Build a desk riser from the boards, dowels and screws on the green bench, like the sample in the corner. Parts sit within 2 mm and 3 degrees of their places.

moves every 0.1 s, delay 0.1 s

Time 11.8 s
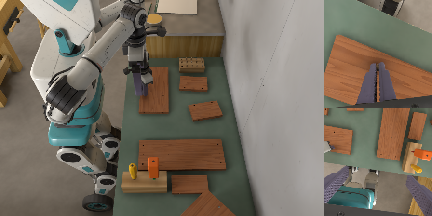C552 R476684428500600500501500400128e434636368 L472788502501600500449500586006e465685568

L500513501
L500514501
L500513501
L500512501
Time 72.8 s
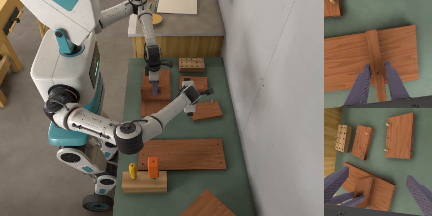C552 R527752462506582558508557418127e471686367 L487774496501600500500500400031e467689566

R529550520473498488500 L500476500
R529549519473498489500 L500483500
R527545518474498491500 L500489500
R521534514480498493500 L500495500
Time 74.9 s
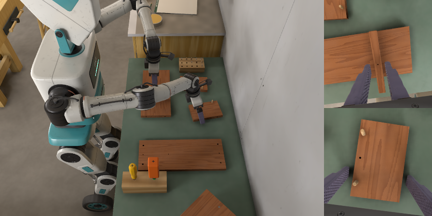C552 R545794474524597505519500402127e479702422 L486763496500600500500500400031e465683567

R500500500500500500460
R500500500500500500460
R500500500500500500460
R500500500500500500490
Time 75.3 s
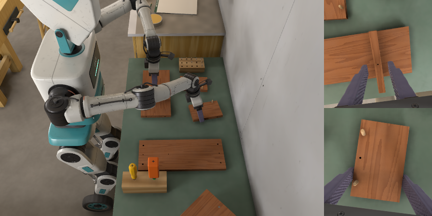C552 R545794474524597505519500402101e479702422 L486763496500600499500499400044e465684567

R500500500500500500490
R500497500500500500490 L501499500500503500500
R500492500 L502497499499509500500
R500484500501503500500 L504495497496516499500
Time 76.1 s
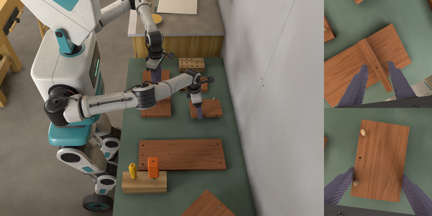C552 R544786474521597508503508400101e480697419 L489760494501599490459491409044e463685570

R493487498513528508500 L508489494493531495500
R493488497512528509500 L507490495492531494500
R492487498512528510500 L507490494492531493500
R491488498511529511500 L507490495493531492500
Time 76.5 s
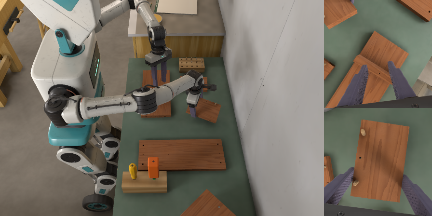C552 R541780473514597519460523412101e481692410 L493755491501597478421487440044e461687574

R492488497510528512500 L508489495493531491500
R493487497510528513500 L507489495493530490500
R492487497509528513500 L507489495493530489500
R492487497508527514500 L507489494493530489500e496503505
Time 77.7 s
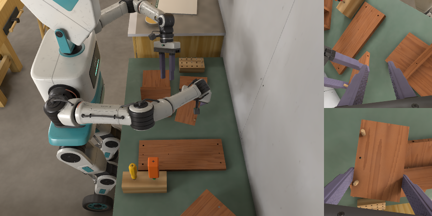C552 R530764469492587549405479522101e479688390 L503740484501583445430540559044e456696580

R492487497503524521500 L507489495493526481500e500505500
R492487497503523522500 L507488495493525480500
R492487497502523522500 L507488495493524480500
R492487497502523523500 L506491496494520482500
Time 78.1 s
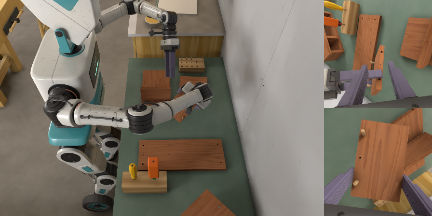C552 R526758468484580558431449551101e478687386 L506735482501576435472563573044e456699580

R492487497501522523500 L504493497495515486500
R492487496500521524500 L503495498497510492500
R492487497500520524500e498495496
R494488497500517521500 L500500499500501499500
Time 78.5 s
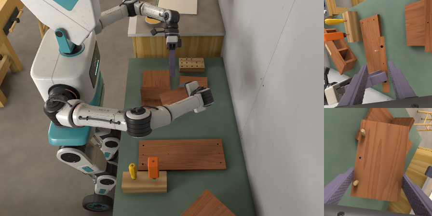C552 R523752467478572565474431567101e477687382 L508732481500572430499570572044e456702580

R496491498500512515500
R497495499500507509500
hold
hold
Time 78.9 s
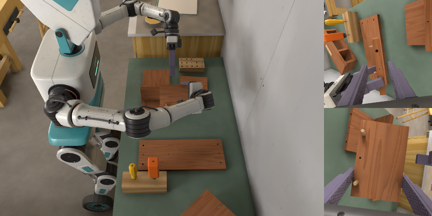C552 R521749466475567569499428570101e476686380 L508732481501572430500570572044e456702580

hold
L508503498
L515508495
L512516487
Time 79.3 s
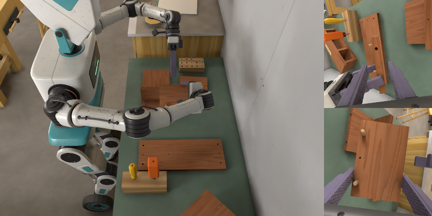C552 R521749466475568569499428570101e476685380 L510733480501572430499570572044e457702579

L506523478
L502529471
L500533468e512512483
L500529471e510509485
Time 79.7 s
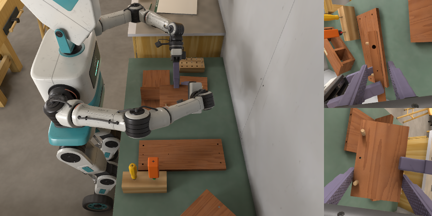C552 R521749466475568569499428570101e476685380 L512744469500572430499570572044e462707573

L500522478e508508487
L500513487e504505493
L500506494
hold
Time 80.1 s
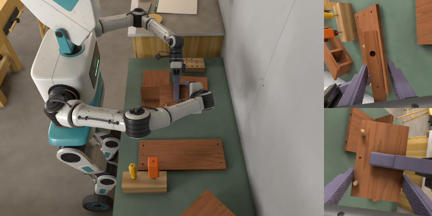C552 R521749466475568569499428570101e476686380 L512753461500572430499570572044e465710567

L500500500
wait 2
L500500500500500500460
L500500500500500500460
L500500500500500500460
hold
L500500500500500500464
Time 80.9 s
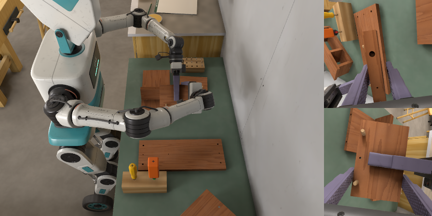C552 R521749466475568569499428570101e476686380 L513753461501572430499570572025e466710567

hold
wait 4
R500499500501500500520
hold
L499500500499500501500
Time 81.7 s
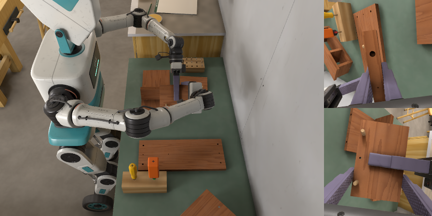C552 R521749466475568569499428570101e476686381 L513753461501572431500569572018e466710567

hold
hold
hold
R501498497
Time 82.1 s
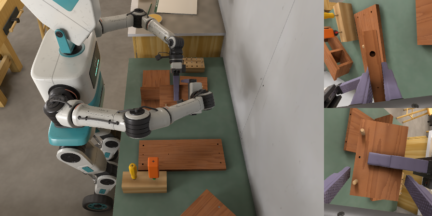C552 R521749466475567569499428569121e476686380 L512753461500572430499570572018e466711567

R503493492
R504488488 L499501505501500500500
R505485485 L498504514502500500500
R506486485 L495506528504500500500
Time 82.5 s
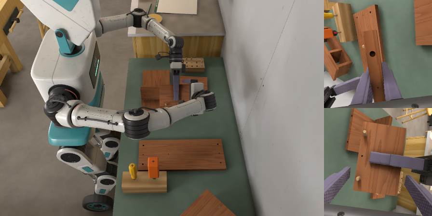C552 R522745462474567570499428569121e476685379 L512754463500572431499569572018e465710567

R504489489 L490507544507500500500
R502494494 L486505556511500500500
R501497497 L484503562513500500500
L483502564513500500500
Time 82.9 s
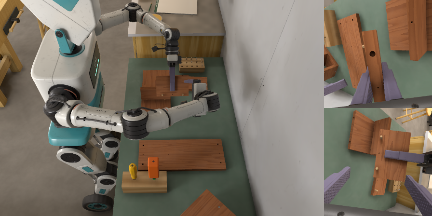C552 R524741458475567570499428569121e475683378 L507757483501580441499559580018e458708577

L482502565513501500500e472484525
L483502566514501501500
L483502566514500501500
L483505565514500500500
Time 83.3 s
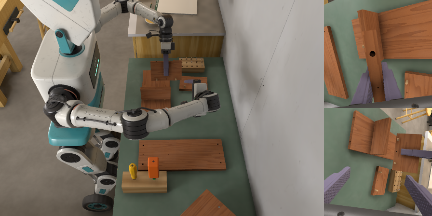C552 R524741458475567570499428569121e475683378 L500758512501591458499542591018e445702589

L483510564514500500500
L484517562514500501500
L485526560514500501500
L486533557514500500500
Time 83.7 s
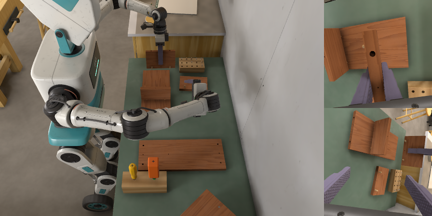C552 R524741458475567570499428569121e475683378 L493764540501597477499523597018e431701596

L486538553514500500500
L488539544512500500500
L491536532509500500500
L495529519506500500500e499501500
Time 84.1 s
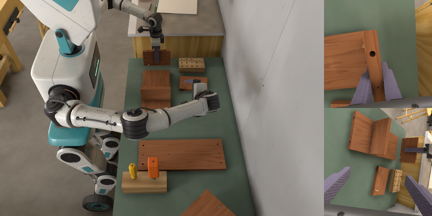C552 R524741458475567570499428569121e475683378 L487781561501600495499505600018e422702599

L498520508503500500500
L500510501
L499504499
hold
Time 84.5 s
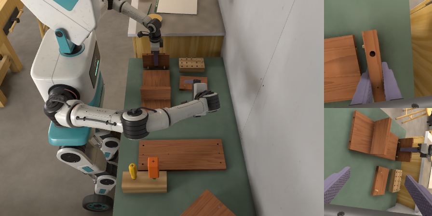C552 R524741458475567569499428569121e475683378 L486789564500600499499501600018e421703599

hold
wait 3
L501498500
hold
hold
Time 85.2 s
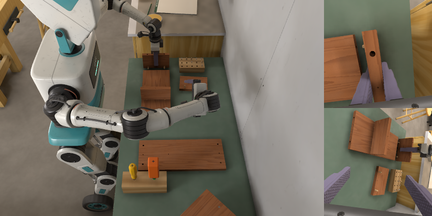C552 R524741458475567569499428569121e475683378 L486788564500600499499501600018e422703599

hold
L500501496501500500500
L501503493
L500503493501501500500
L500503494
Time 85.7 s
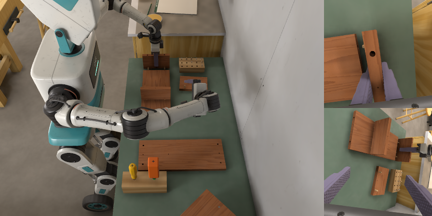C552 R524741458475567569499428569121e475683378 L487789563500600501500499600018e423704599

L500502495
L500502495
L500502494
L500502493
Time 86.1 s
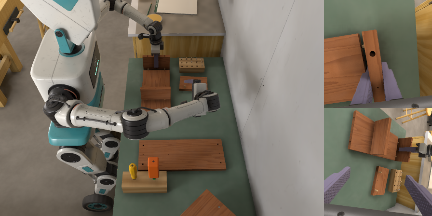C552 R524741458475567569499428569121e475683378 L487789561499600501501499600018e425704598

hold
hold
hold
L500500500500500500500
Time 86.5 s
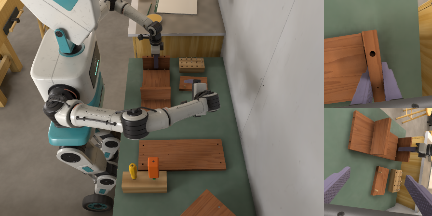C552 R524741458475567569499428569121e475683378 L486789560499600501500499600018e425704598

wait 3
L500500500500500500540
L500500500500500500540
L500500500500500500540
L500500500500500500540
L500500500500500500540
L500500500501500500540
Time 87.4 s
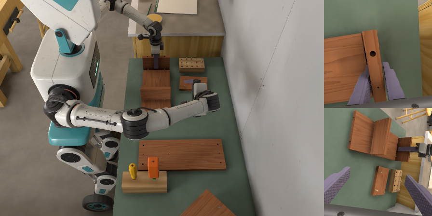C552 R524741458475567570499428569121e475683378 L487789560499600500500500600035e425704598

L500500500501500500540
L500500500500500500540
L500500500500500500540
L500500500500500500540
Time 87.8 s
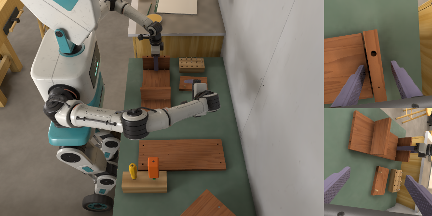C552 R524741458475567570499428569121e475683378 L487789559499600501500499600058e425704598

L500500500500500500540
L500500500500500500530
hold
hold
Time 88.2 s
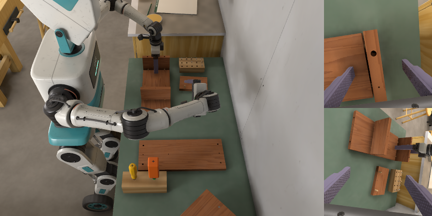C552 R524741458475567570499428569121e475683378 L487789559499600501500499600117e425704598

hold
L500495500
L500488499
L500475499
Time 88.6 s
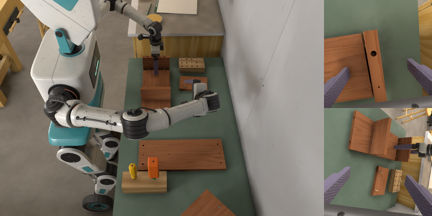C552 R524741458475567569499428569121e475683378 L486788559499600501500499600128e425704598

L500462500
L500459500
L500463500501500500500
L504472497
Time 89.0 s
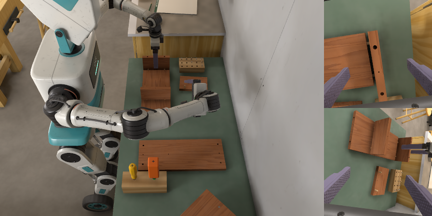C552 R524741458475567570499428569121e475683378 L487774559500600501500499600128e423701599

L509481493500501499500
L523489484499502497500
L537495474499502495500
L547499467500502494500e540501483
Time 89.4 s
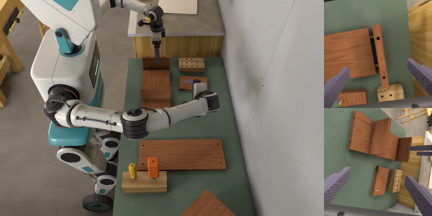C552 R524741458475567569499428569121e475683378 L492764556502600501502499600128e428700597

L551501464500502493500e542502478
L551507464499502492500e539505476
R500500500 L548517465499503492500e535507475
L545527469499503491500
